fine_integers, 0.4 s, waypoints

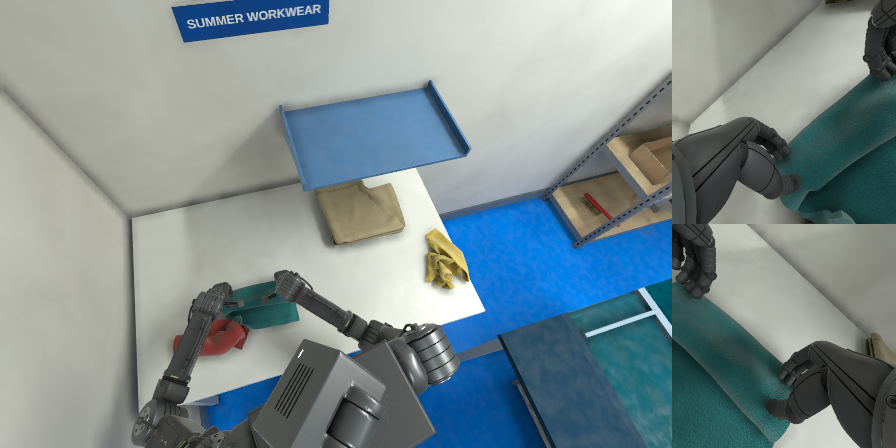R 463 -21 42, -17 9 -98, 97 -14 -18, 27, tips 13 20 104, 18 59 105, 3 59 105, -11 59 103, -23 61 92. L 504 148 43, -19 -3 -98, -96 22 18, 26, tips 13 -20 104, 18 -59 105, 3 -59 105, -11 -59 102, -23 -61 91. Base. Camera 88 32 1214, 39 -25 -88, -45 -89 6
46344,-2109,4152,-22402,-19309,985,2706,1294,1954,10429,1779,5924,10513,305,5915,10539,-1058,5934,10252,-2316,6080,9178,50380,14750,4326,18555,-23203,-1372,2635,1253,-1996,10448,1768,-5882,10528,345,-5899,10533,-1069,-5916,10212,-2340,-6068,9146,0,0,0

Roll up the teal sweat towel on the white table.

46318,-2134,2240,-22210,-19179,1279,2688,1292,1965,10429,1787,5997,10453,344,5965,10530,-1055,5938,10249,-2354,6099,9165,50411,14750,2242,18453,-23009,-1889,2644,1309,-1959,10442,1765,-5921,10482,347,-5929,10490,-1066,-5923,10208,-2335,-6086,9146,6,-3,0
